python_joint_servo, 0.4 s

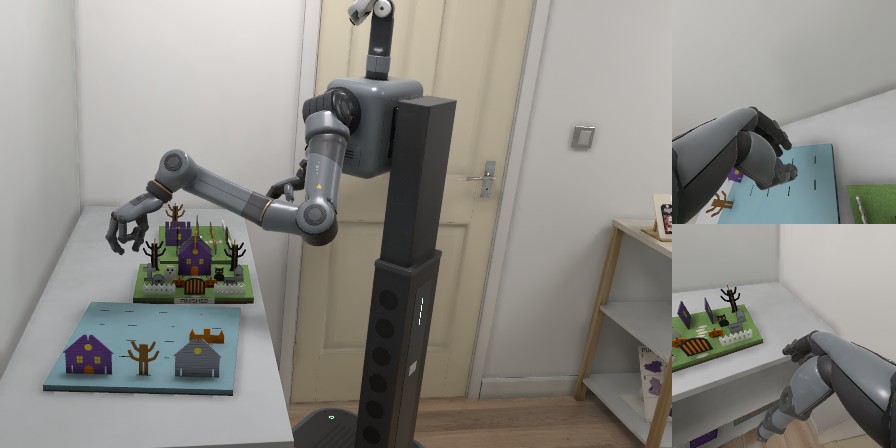R joints 26 72 -59 114 -135 27 -108, 431 -110 78, -10 52 -85, 99 2 -10, 96, tips 17 -13 122, 29 106 123, 6 107 125, -18 107 121. L joints -26 33 25 119 8 -80 57, 336 611 173, 4 5 -100, -38 -92 -6, 22, tips 17 -28 124, 25 -66 125, 6 -66 125, -13 -40 67. Torso joints 808. Base. Camera -811 1639 764, 47 -82 -32, -85 -52 9
right.servo_j([0.453, 1.249, -1.031, 1.993, -2.356, 0.468, -1.881])
right.gripper.move(0.096)
right.move_thumb(0.017, -0.013, 0.122)
right.move_index(0.029, 0.106, 0.123)
right.move_middle(0.006, 0.107, 0.125)
right.move_ring(-0.018, 0.107, 0.121)
left.servo_j([-0.462, 0.571, 0.443, 2.085, 0.141, -1.394, 0.998])
left.gripper.move(0.022)
left.move_thumb(0.017, -0.028, 0.124)
left.move_index(0.025, -0.066, 0.125)
left.move_middle(0.006, -0.066, 0.125)
left.move_ring(-0.013, -0.040, 0.067)
torso.move(0.808)
base.move(0.000, 0.000, 0.000)

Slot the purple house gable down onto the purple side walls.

right.servo_j([0.453, 1.248, -1.031, 1.992, -2.356, 0.468, -1.881])
left.servo_j([-0.417, 0.595, 0.550, 1.918, 0.108, -1.470, 1.124])
